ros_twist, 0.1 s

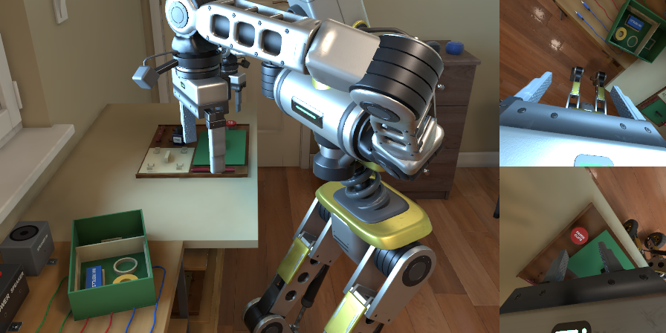R -11 -689 95, 0 1 -100, -58 82 1, 57. L 382 132 368, 0 0 -100, 0 -100 0, 110. Base. Camera 612 793 698, -38 -80 -46, -90 43 -2

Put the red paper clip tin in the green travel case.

right_twist: {linear: {x: -0.020, y: -0.020, z: -0.089}, angular: {x: 0.00, y: 0.00, z: 0.00}}
right_gripper: {position: 0.057}
left_twist: {linear: {x: 0.000, y: 0.000, z: 0.000}, angular: {x: 0.00, y: 0.00, z: 0.00}}
left_gripper: {position: 0.110}
cmd_vel: {linear: {x: 0.000, y: 0.000}, angular: {z: 0.00}}
